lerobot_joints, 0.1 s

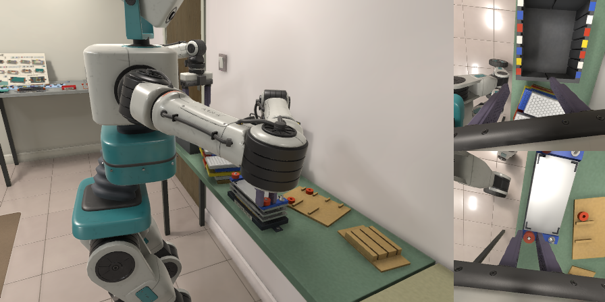R joints 75 63 -78 130 -96 93 -33, 341 -245 86, 0 0 -100, 99 15 0, 31. L joints 92 85 -77 134 101 -101 -19, 301 335 177, 0 0 -100, 94 35 0, 91. Torso joints 345. Base. Camera 2 -863 500, 32 87 -37, 94 -33 2
{"right_j1.pos": 74.9, "right_j2.pos": 63.5, "right_j3.pos": -78.5, "right_j4.pos": 130.2, "right_j5.pos": -96.4, "right_j6.pos": 93.0, "right_j7.pos": -32.9, "right_grip.pos": 24, "left_j1.pos": 92.0, "left_j2.pos": 84.6, "left_j3.pos": -76.7, "left_j4.pos": 133.9, "left_j5.pos": 100.7, "left_j6.pos": -101.0, "left_j7.pos": -19.1, "left_grip.pos": 71, "t1.pos": 344.9, "forward.pos": 0.0, "left.pos": 0.0, "turn_left.pos": 0.0}

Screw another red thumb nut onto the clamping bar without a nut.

{"right_j1.pos": 75.3, "right_j2.pos": 63.6, "right_j3.pos": -79.7, "right_j4.pos": 130.3, "right_j5.pos": -96.9, "right_j6.pos": 92.2, "right_j7.pos": -61.8, "right_grip.pos": 24, "left_j1.pos": 91.5, "left_j2.pos": 84.8, "left_j3.pos": -77.1, "left_j4.pos": 134.1, "left_j5.pos": 100.2, "left_j6.pos": -100.4, "left_j7.pos": -19.2, "left_grip.pos": 71, "t1.pos": 348.4, "forward.pos": 0.0, "left.pos": 0.0, "turn_left.pos": 0.0}
